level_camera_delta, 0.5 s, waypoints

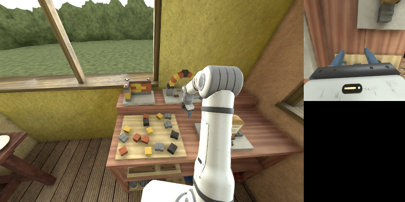R 278 606 590, 18 98 5, 15 2 -99, 65. Base. Head 8 39. Camera 753, 0 63 77, 100 0 0

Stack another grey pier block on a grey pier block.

R360549476500496483500 B500500500
